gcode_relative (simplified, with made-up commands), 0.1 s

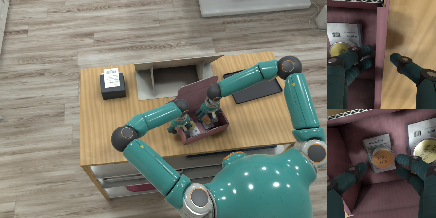R 445 -43 878, 1 0 -100, 15 99 0, 45, tips 0 -31 146, 12 31 147, -12 31 147. L 440 105 859, 0 -4 -100, 0 100 -4, 26, tips 0 22 145, 12 -21 147, -12 -21 147. Base. Camera -84 418 2203, 43 -19 -88, -38 -93 1

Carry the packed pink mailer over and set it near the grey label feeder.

T1 G91 G1 X0.0 Y-4.1 Z15.5 A0.2 B0.0 C1.1 S44.4
